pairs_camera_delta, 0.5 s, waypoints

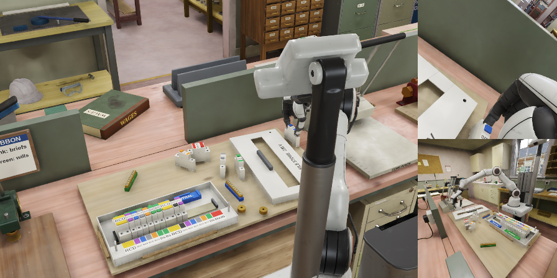R 326 -45 1763, 3 85 53, -41 -47 78, 21, tips 22 37 176, 22 98 178, 9 62 96, -14 58 86, -30 57 78. Base. Camera 1009, -3 -84 -53

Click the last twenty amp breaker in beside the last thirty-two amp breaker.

position x=-38 y=-40 z=-71 rotation rx=+0.6 ry=+13.9 rz=+8.6 grip=-15 thumb thumb_x=+1 thumb_y=+13 thumb_z=-3 index index_x=+1 index_y=-13 index_z=-3 middle middle_x=+0 middle_y=+2 middle_z=-6 ring ring_x=+0 ring_y=+1 ring_z=-5 little little_x=-1 little_y=+2 little_z=-5 | base forward=+0 left=+0 turn_left=+0.0
